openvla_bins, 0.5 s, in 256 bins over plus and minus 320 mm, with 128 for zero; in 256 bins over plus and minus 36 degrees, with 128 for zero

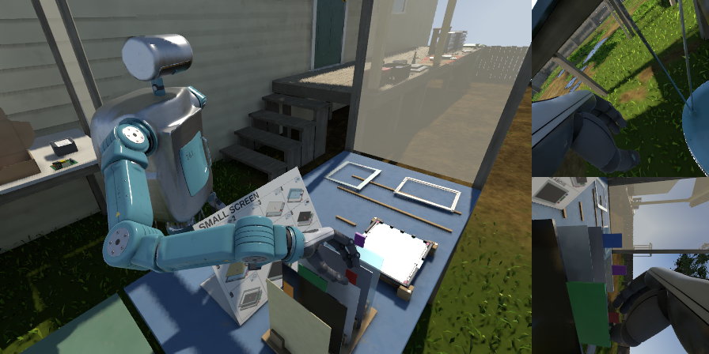R 166 192 546, 70 72 7, 55 -59 59, 26, tips 15 26 124, 21 67 125, 4 67 125. L -243 243 1476, 4 86 50, -93 -14 33, 40, tips 15 -19 125, 21 -75 125, 4 -75 126. Base. Camera 1552, -4 -86 -50

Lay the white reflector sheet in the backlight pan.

129 130 128 128 128 128 48 128 130 128 128 126 128 128 126 128 128 128 128 128 128 128 108 128 128 128 128 128 128 128 128 128 128 128 128
